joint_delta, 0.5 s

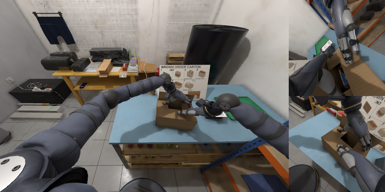R joints 63 47 -65 110 80 -77 37, 457 -119 924, -45 12 -88, 81 47 -35, 30, tips 56 104 74, 27 144 97, 5 154 101, -17 145 97, -40 122 85. L joints 72 12 -72 66 87 -62 -36, 602 -54 906, 4 0 -100, -15 99 0, 96, tips 17 38 107, 21 -129 107, 6 -128 109, -13 -131 105, -31 -125 83. Torso joints 681. Base. Head 17 43. Camera 127 25 1398, 70 22 -68, 30 -96 0

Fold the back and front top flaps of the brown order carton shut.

R500491493480511488495498t500500501i500499500m495497502r498498503l500500500 L570549528524525448485500t498499499i500500500m499498498r500500500l500499499 T501 B500500500 E500500
